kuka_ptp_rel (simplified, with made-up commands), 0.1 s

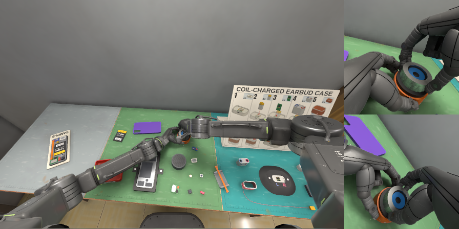R joints 67 35 -100 107 27 -59 75, 492 -57 855, 0 1 -100, 95 31 0, 44, tips 11 11 105, 21 67 105, 6 69 105, -8 35 47, -18 35 42. L joints 25 26 -64 89 -4 -16 113, 493 -46 822, 8 -86 -50, -100 -9 0, 57, tips 13 -4 105, 21 -74 105, 6 -73 106, -9 -36 47, -18 -35 43. Torso joints 774. Base. Camera 130 0 1439, 64 0 -77, 0 -100 0

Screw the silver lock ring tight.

R: GRIP(30.0)
R: SET_thumb({thumb_x -4.9, thumb_y -15.0, thumb_z 5.0})
R: SET_index({index_x 1.0, index_y 8.0, index_z 2.0})
R: SET_middle({middle_x 0.0, middle_y 9.0, middle_z 3.0})
L: GRIP(41.9)
